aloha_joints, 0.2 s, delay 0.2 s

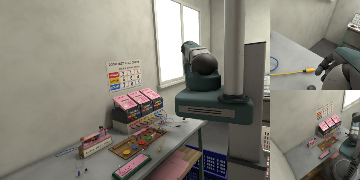R joints 64 65 131 -62 36, 268 -357 65, 41 -5 -91, -4 -100 3, 15, tips 17 26 106, 17 68 108, 7 44 75. Torso joints 783. Camera -76 733 527, 58 -79 -18, -81 -57 -10
[1.121, 1.139, 2.290, -1.074, 0.626, 0.15, 0.017, 0.026, 0.106, 0.017, 0.068, 0.108, 0.007, 0.044, 0.075, 0.783]

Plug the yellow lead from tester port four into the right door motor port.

[1.120, 1.151, 2.283, -1.079, 0.626, 0.15, 0.017, 0.026, 0.106, 0.017, 0.068, 0.107, 0.007, 0.044, 0.075, 0.827]
